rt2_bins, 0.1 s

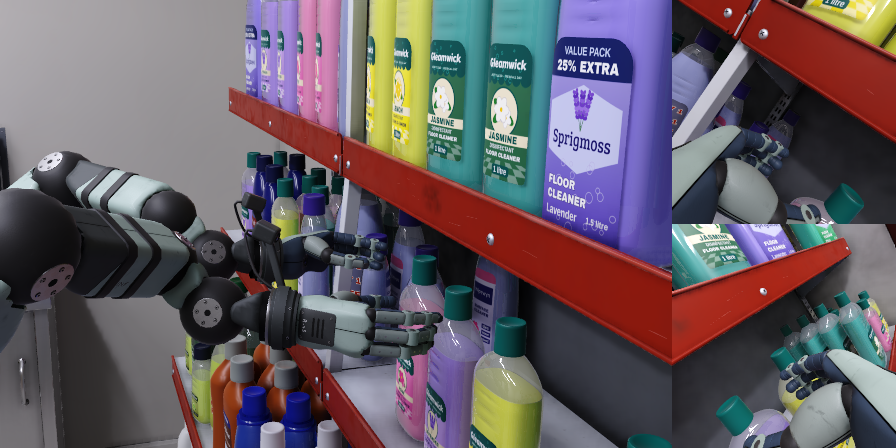R 640 -147 217, 96 26 -9, 26 -96 1, 60, tips 13 5 104, 18 81 105, 3 75 105, -10 76 102. L 669 54 219, 77 -63 -9, -64 -77 -1, 53, tips 13 -11 105, 17 -79 107, 4 -74 105, -10 -77 102. Camera 318 -917 513, 29 93 -24, 95 -30 1

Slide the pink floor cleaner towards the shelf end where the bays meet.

0 128 127 128 128 128 128 65 128 128 128 128 126 128 128 128 128 128 128 128 128 127 128 128 128 128 62 128 128 128 128 128 128 128 128 128 128 128 128
